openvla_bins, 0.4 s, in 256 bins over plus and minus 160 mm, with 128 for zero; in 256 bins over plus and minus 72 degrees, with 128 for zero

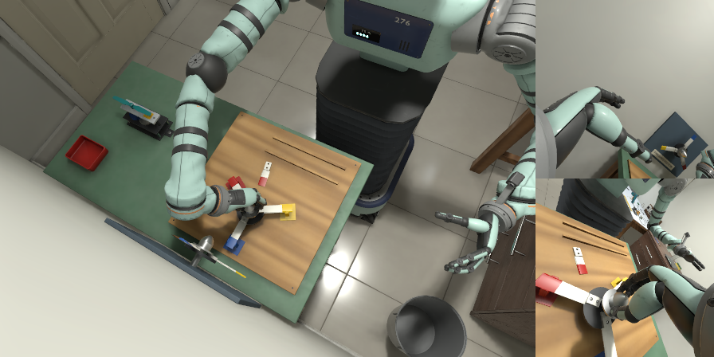R -44 67 837, 12 38 92, 97 -25 -3, 20, tips 12 21 105, 20 54 105, 5 54 105. L 337 116 660, -100 -1 0, 1 -88 48, 81, tips 13 10 103, 18 -89 104, 3 -89 105. Base. Camera 867, -11 -37 -92

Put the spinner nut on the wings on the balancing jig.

126 126 129 128 127 125 17 128 123 130 128 129 129 128 130 129 128 128 128 128 128 128 255 128 128 128 128 128 128 128 128 128 128 128 128
